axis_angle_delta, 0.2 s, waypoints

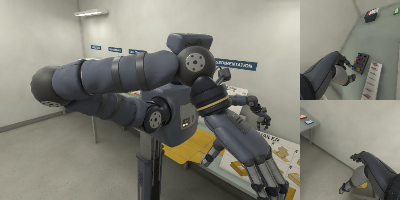R 422 -330 533, 0 0 -100, 100 0 0, 96, tips 15 -12 123, 21 106 124, 4 106 125, -13 107 122, -28 104 102. L 329 638 205, 6 -4 -100, -67 -75 -1, 14, tips 15 -27 124, 15 -68 126, 6 -44 74, -10 -40 66, -22 -39 60. Base. Camera 473 -617 777, -65 67 -36, 71 70 2

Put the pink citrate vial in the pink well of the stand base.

right position: 0.1 0.1 0.0; rotation: -0.58 0.79 0.20 0.1
left position: 6.4 4.3 -5.0; rotation: 0.24 0.36 -0.90 6.2; gripper: 1.3; thumb: 0.0 0.1 0.0; index: 0.0 0.0 0.0; middle: 0.0 0.0 0.0; ring: 0.0 0.0 0.0; little: 0.0 0.0 0.0
base: 0.1 0.0 0.0
